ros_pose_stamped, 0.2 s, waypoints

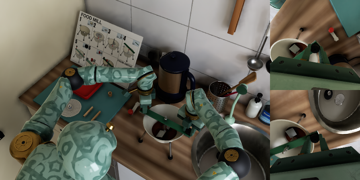R 538 -138 148, 0 0 -100, -15 -99 0, 27. L 535 86 148, -1 0 -100, 79 62 0, 27. Base. Camera -131 -329 1186, 53 37 -76, 56 -83 -1
right_pose: {position: {x: 0.5375, y: -0.1379, z: 0.1482}, orientation: {x: -0.997, y: 0.075, z: 0.003, w: 0.001}}
right_gripper: {position: 0.0268}
left_pose: {position: {x: 0.5347, y: 0.0857, z: 0.1479}, orientation: {x: -0.436, y: -0.900, z: 0.000, w: 0.004}}
left_gripper: {position: 0.0268}
base: {forward: 0.0000, left: 0.0000, turn_left: 0.000}

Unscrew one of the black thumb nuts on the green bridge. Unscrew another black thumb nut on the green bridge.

right_pose: {position: {x: 0.5387, y: -0.1378, z: 0.1483}, orientation: {x: -0.997, y: 0.075, z: 0.001, w: 0.004}}
right_gripper: {position: 0.0368}
left_pose: {position: {x: 0.5348, y: 0.0848, z: 0.1473}, orientation: {x: -0.445, y: -0.895, z: 0.000, w: 0.004}}
left_gripper: {position: 0.0368}
base: {forward: 0.0003, left: -0.0003, turn_left: 0.000}
